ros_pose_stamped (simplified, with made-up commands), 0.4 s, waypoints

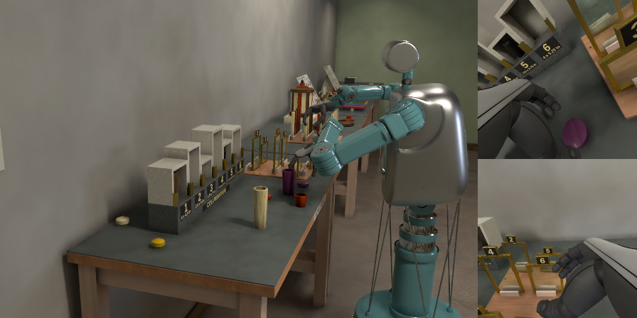R 500 -262 202, 19 68 -71, 96 -28 0, 50, tips 15 14 124, 21 79 126, 4 79 125. L 466 72 48, 0 0 -100, -94 -35 0, 66, tips 15 -6 124, 21 -87 125, 4 -88 125. Base. Camera 94 2041 612, 30 -92 -25, -95 -32 1
right_pose: {position: {x: 0.5003, y: -0.2624, z: 0.2023}, orientation: {x: -0.739, y: -0.554, z: -0.305, w: 0.232}}
right_gripper: {position: 0.0497}
right_thumb: {thumb_x: 0.0151, thumb_y: 0.0144, thumb_z: 0.1240}
right_index: {index_x: 0.0214, index_y: 0.0791, index_z: 0.1255}
right_middle: {middle_x: 0.0042, middle_y: 0.0792, middle_z: 0.1251}
left_pose: {position: {x: 0.4655, y: 0.0716, z: 0.0478}, orientation: {x: 0.821, y: -0.571, z: 0.001, w: 0.001}}
left_gripper: {position: 0.0662}
left_thumb: {thumb_x: 0.0146, thumb_y: -0.0061, thumb_z: 0.1242}
left_index: {index_x: 0.0209, index_y: -0.0869, index_z: 0.1253}
left_middle: {middle_x: 0.0041, middle_y: -0.0875, middle_z: 0.1253}
base: {forward: 0.0000, left: 0.0000, turn_left: 0.000}

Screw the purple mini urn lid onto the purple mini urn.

right_pose: {position: {x: 0.5012, y: -0.2626, z: 0.2023}, orientation: {x: -0.739, y: -0.554, z: -0.305, w: 0.231}}
right_thumb: {thumb_x: 0.0150, thumb_y: 0.0146, thumb_z: 0.1240}
right_index: {index_x: 0.0214, index_y: 0.0796, index_z: 0.1252}
right_middle: {middle_x: 0.0043, middle_y: 0.0786, middle_z: 0.1252}
left_pose: {position: {x: 0.4646, y: 0.0716, z: 0.0250}, orientation: {x: 0.824, y: -0.567, z: 0.007, w: 0.003}}
left_gripper: {position: 0.0598}
left_thumb: {thumb_x: 0.0152, thumb_y: -0.0110, thumb_z: 0.1242}
left_index: {index_x: 0.0209, index_y: -0.0839, index_z: 0.1253}
left_middle: {middle_x: 0.0041, middle_y: -0.0856, middle_z: 0.1253}
base: {forward: 0.0000, left: -0.0003, turn_left: 0.000}
